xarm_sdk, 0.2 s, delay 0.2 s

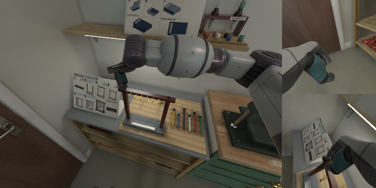R 584 82 1160, 0 -1 -100, 86 52 -1, 13, tips 22 42 153, 30 73 154, 6 79 155. L 215 324 365, 25 1 -97, -25 -97 -7, 40, tips 21 -27 153, 30 -88 154, 6 -88 155. Base. Camera 131 -3 1537, 72 -2 -70, -3 -100 0
right.set_servo_cartesian([584.3, 81.8, 1160.2, -179.6, 0.3, 121.1])
right.set_gripper_position(93)
right.move_thumb(21.8, 42.4, 152.9)
right.move_index(30.2, 72.7, 154.0)
right.move_middle(5.6, 79.0, 154.9)
left.set_servo_cartesian([215.1, 324.0, 365.0, -175.8, -14.1, -15.3])
left.set_gripper_position(289)
left.move_thumb(21.5, -27.4, 153.4)
left.move_index(29.7, -88.5, 154.4)
left.move_middle(6.0, -87.9, 154.9)
base.move(0.0, 0.0, 0.0)

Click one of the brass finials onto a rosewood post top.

right.set_servo_cartesian([586.5, 80.6, 1160.9, -179.6, 0.3, 121.1])
right.set_gripper_position(120)
right.move_thumb(21.7, 40.6, 153.2)
right.move_index(30.2, 75.0, 154.2)
right.move_middle(5.2, 81.0, 155.0)
left.set_servo_cartesian([214.9, 323.8, 364.9, -175.8, -14.1, -15.3])
left.set_gripper_position(288)
left.move_thumb(21.6, -27.3, 153.5)
left.move_index(29.7, -88.0, 154.6)
left.move_middle(5.9, -88.2, 154.5)
base.move(0.0, -0.1, 0.0)
